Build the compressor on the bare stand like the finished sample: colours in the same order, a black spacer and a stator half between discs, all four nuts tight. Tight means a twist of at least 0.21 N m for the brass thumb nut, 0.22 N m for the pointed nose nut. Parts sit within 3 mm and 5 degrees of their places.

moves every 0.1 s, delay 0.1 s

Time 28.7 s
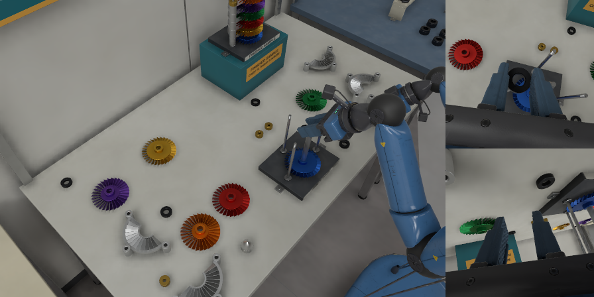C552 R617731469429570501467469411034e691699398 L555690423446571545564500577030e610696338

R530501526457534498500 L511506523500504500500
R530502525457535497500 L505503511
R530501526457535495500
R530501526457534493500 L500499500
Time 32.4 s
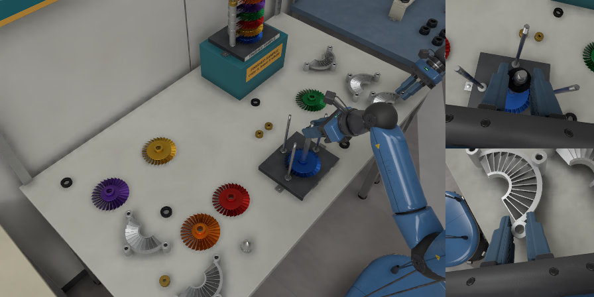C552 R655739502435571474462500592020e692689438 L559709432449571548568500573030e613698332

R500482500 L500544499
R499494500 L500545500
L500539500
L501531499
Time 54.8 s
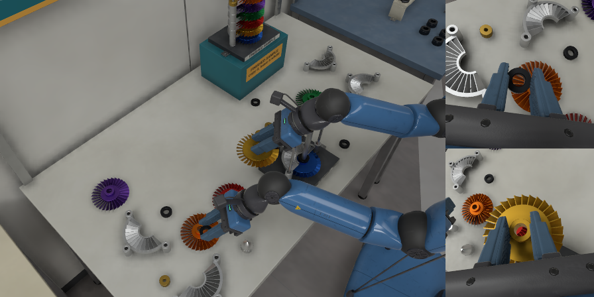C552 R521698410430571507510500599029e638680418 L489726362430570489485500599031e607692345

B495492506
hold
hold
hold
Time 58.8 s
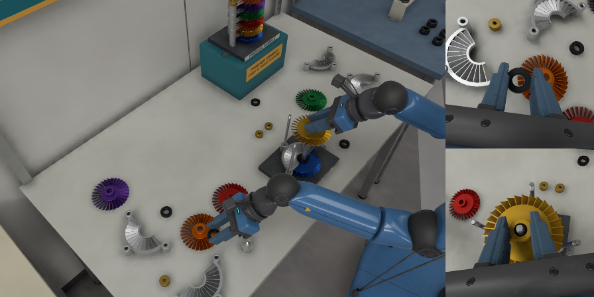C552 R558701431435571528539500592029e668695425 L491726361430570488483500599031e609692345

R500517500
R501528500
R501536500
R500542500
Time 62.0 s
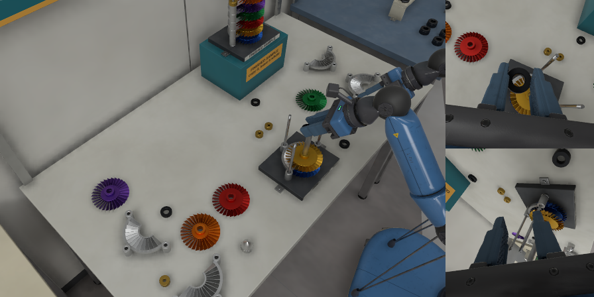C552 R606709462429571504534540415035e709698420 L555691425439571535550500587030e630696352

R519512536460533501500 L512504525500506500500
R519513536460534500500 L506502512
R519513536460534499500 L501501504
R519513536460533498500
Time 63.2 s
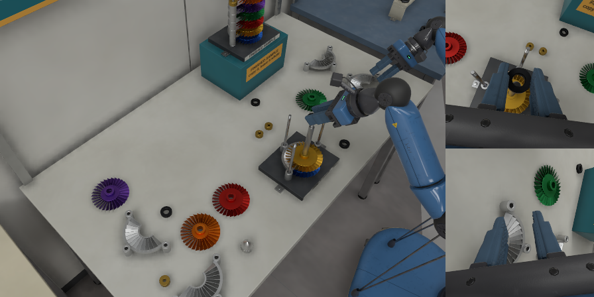C552 R632727512431570481428438532035e691697447 L558692432441571538555500584030e630696354

R520512536462533487500
R518512534465532487500
R516510530469528487500
R512507522477521490500
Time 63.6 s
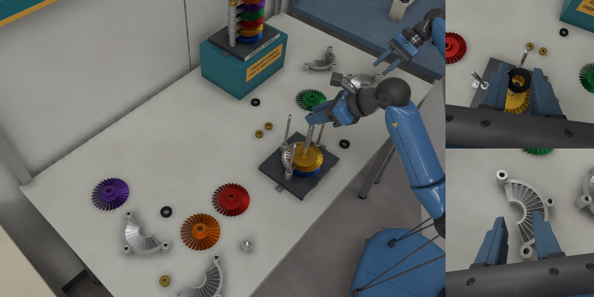C552 R640732527434570473449485585035e690692464 L559692432441571538555500584030e630696354

R508504514486513494500
R504502506494506497500
hold
R500500499500500499500
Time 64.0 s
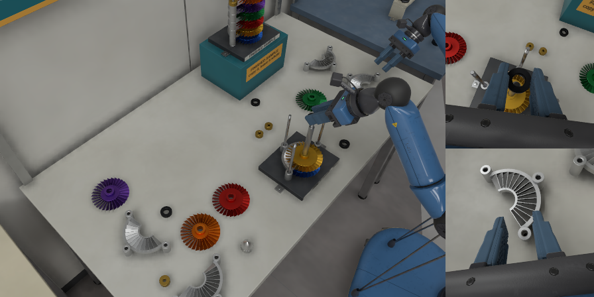C552 R642733531435570472460499592035e690690468 L558692432441571538555500584030e630696354

hold
R500501500
R499506500 L501503499
R498513500 L502508499
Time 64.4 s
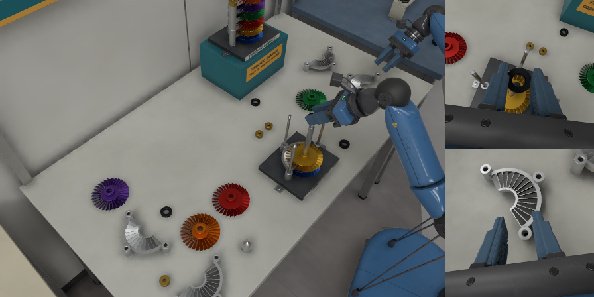C552 R642735531435571472460500591035e690690468 L559693432441571538555500584030e631696354

R498521500500499500500 L502512499501501499500
R499525500 L501515499
R499520500 L500516500500500500500
R500512500500500500465 L501515500
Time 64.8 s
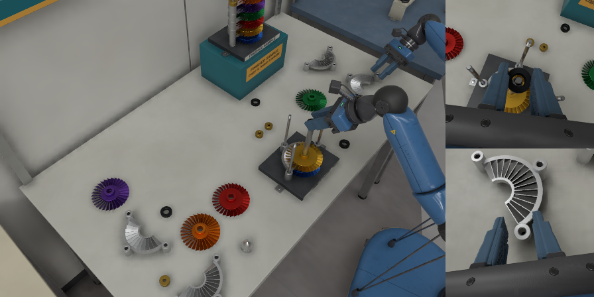C552 R641744531436571471459500591035e690689470 L559699431441571539555499583030e633697351

R500506500 L501511499
L500507499
L500504500
hold
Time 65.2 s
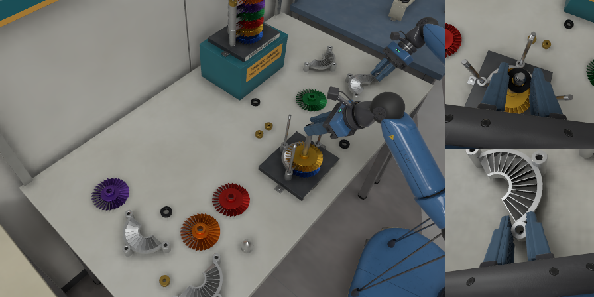C552 R641746531436571471459500591020e690689470 L559703431441571539555500583030e634697349

hold
hold
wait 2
R501487500 L500509499
R501473500 L500520499
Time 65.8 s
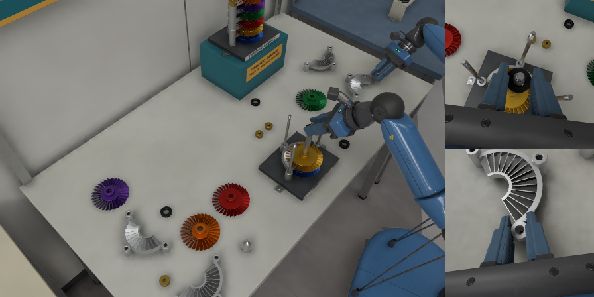C552 R641744531436571471459500591020e690689470 L559705432441571539555500583030e634698349

R500468500 L500533499
R500470499 L501542500
R500482500 L501542500
R500494500500500501500 L500536500
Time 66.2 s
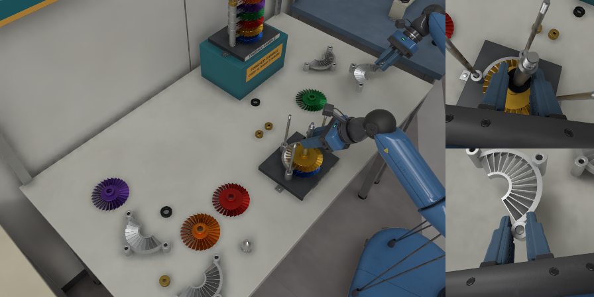C552 R641732531436571471459500591020e690690469 L559722432441571539555500583030e637698344

L500524499
L501512499500500500519
L501504499
hold
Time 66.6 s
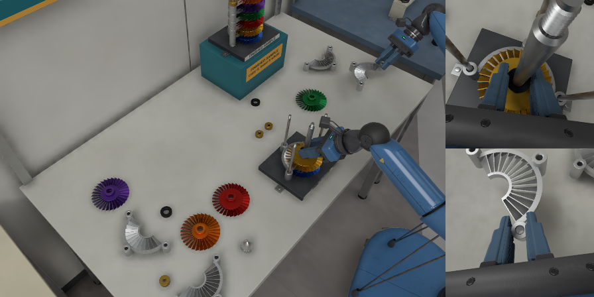C552 R641732531436571471459500591020e690690469 L559729431441571539555500583037e638699343

L500500500
hold
R500500500
hold
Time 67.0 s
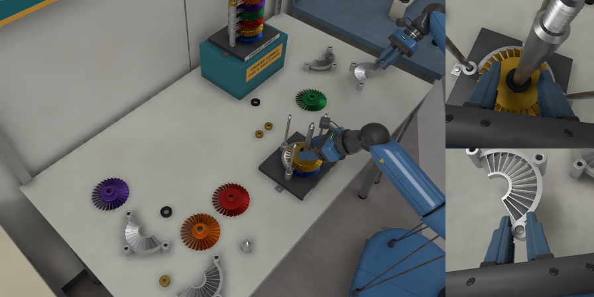C552 R641732531436571471459500591020e690690469 L559729431441571539555500583049e638699343

hold
hold
R495494495 L504494497
R488487489 L509489493500500500494
R479479479 L513482486
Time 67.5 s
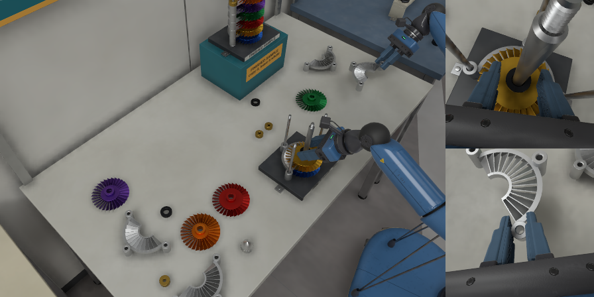C552 R639730530436571471459500591020e689691467 L560727431441571539555500583049e639699341

R470471471 L514478478500499500500
R465465466 L505481467500497500500
R462462465 L493487457500495500500
R461462464 L481494451500494500500
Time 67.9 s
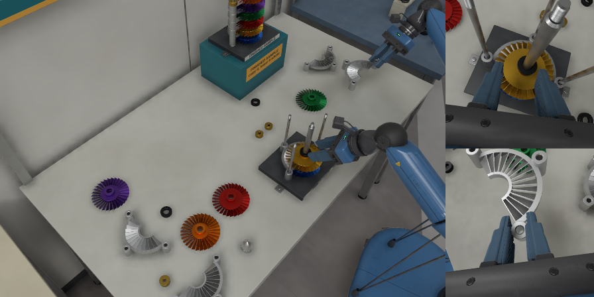C552 R626717517436571472459499591020e686694458 L564719419440571537552500585043e645699333

R461463464 L471499450500493500500
R462463465 L462504460500492501500
R462462465 L456509474500492501500
R461462465 L448514489499492500500
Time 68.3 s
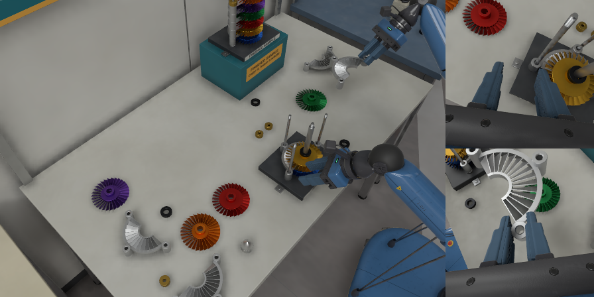C552 R609700500436571471459500591020e680694455 L550720399436571531543499590043e646699333

R461463465 L441517499499492500500
R461466464 L438519505500492500500
R462470462 L439519506500492500500
R467482458 L443516506500493501500
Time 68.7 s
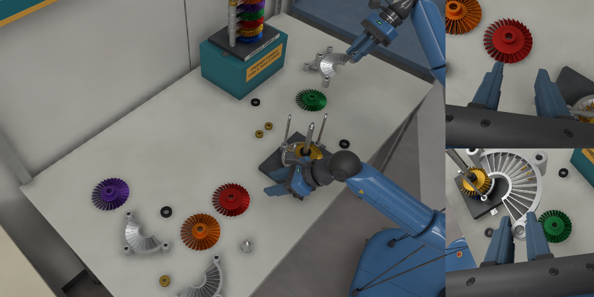C552 R591685484436571471459500591020e670692454 L524728399433571523532499595043e627697344

R471495453 L449514506500493501500
R475508448 L463510504500495500500
R478517446 L477506503500497500500
R481520449 L489503502
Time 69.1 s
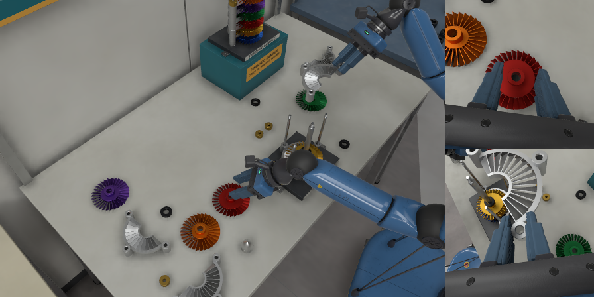C552 R578685462436571471459500591020e669694444 L504734400432571517524500597043e613692352

R483519454
R487514465
R492509479 L501499501
R497505491
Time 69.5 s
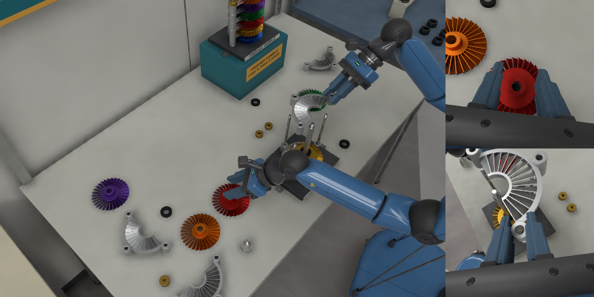C552 R571692444436571471459500591020e671695438 L502734401431571516523500597043e612692352

R500502498
R500500500
hold
R500500500 L500501500
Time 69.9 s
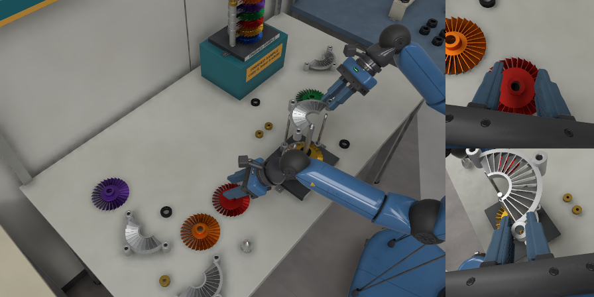C552 R571693443436571471459500591020e671696438 L503734401431571516523500597043e613692352

R500504500 L500506500
R500509500 L500512501
R500512500 L499519501
R500513500 L500523500
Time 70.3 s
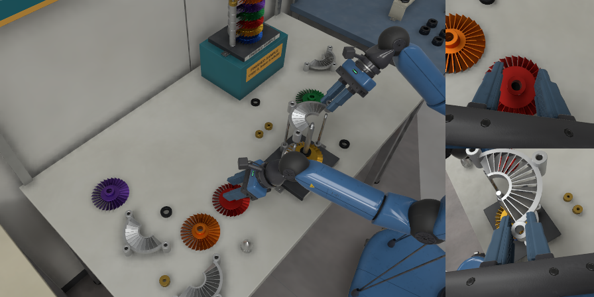C552 R571696443436571471459500591020e673696437 L502738401431571516523500597043e612691352

R500512500 L500518499
R501510500 L500510500500500501460
R501507500 L500504500500500501460
R500504500 L501502500500500500460
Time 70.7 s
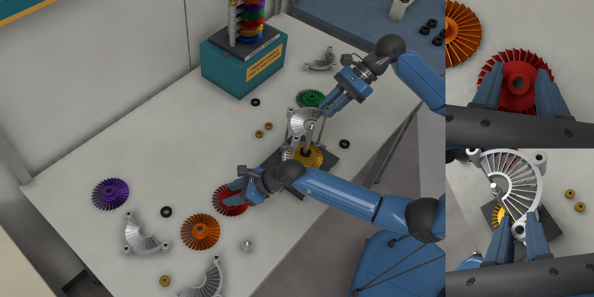C552 R571701443436571471459500591020e675697436 L502745401431570516523500597043e611691353

R500502500
L500499500500500500468
hold
hold
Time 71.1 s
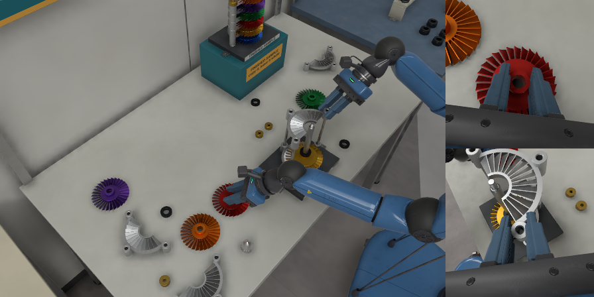C552 R571703443436571471459500591020e676697436 L502746401431570516523500597027e611691353

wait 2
R500506500 L501487500
R500515500 L501475500
R501527500 L501471500
R501536500 L500473500
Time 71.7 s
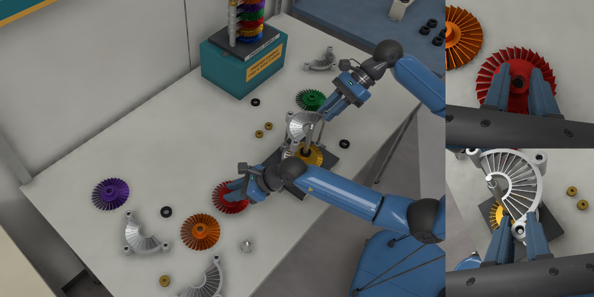C552 R570707443436571471458500591020e678697435 L502739401431570516523500597027e612692352

R500540500 L500483500
R500540500
R501534500
R501527500
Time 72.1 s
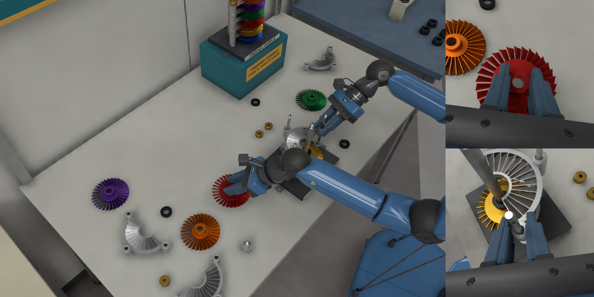C552 R570725443436571471459500591020e683698434 L502733401431571516523500597027e612692352

R501517500
R501508500500500500515
R500503500500500500513
hold
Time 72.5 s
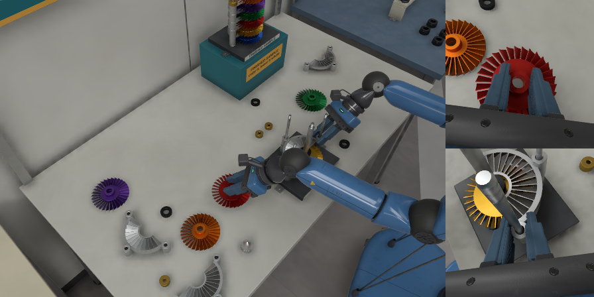C552 R571732443436571471459500591020e683698433 L502733401431570516523500597027e612692352

hold
hold
hold
hold
hold
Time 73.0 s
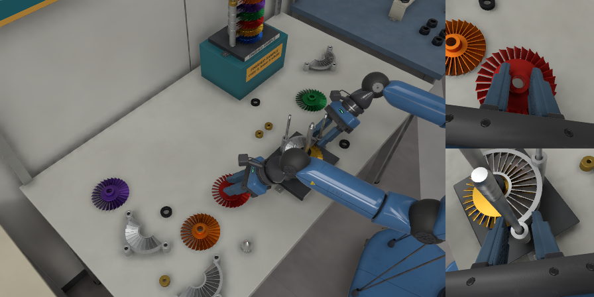C552 R570732443436571471459500591033e683698433 L502733401431570516523500597027e612692352

R506494502 L506493500
R512487504501499500519 L514484500500501500500
R518481507503497502500 L524473501500503500500
R522478510507494504500 L533463501500504500500
